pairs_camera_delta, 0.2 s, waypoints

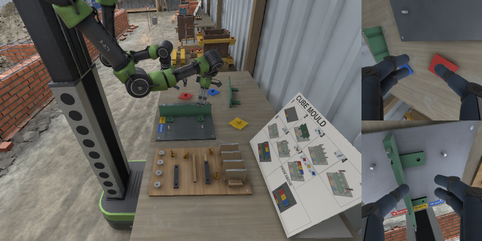R 101 -97 999, -20 88 42, -2 43 -90, 39, tips 0 -29 146, 12 28 147, -12 27 147. L 2 -212 1147, 62 62 48, -76 31 58, 39, tips 0 29 145, 12 -27 146, -12 -27 146. Base. Camera 1500, -6 -80 -60

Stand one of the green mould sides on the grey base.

R: position x=+9 y=-13 z=+26 rotation rx=+1.6 ry=-3.4 rz=+7.7 grip=+1 thumb thumb_x=+0 thumb_y=+0 thumb_z=+0 index index_x=+0 index_y=+0 index_z=+0 middle middle_x=+0 middle_y=+0 middle_z=+0 | L: position x=-24 y=+22 z=-20 rotation rx=+9.6 ry=+16.4 rz=+13.2 thumb thumb_x=+0 thumb_y=+0 thumb_z=+0 index index_x=+0 index_y=+0 index_z=+0 middle middle_x=+0 middle_y=+0 middle_z=+0 | base forward=+0 left=+0 turn_left=+0.0
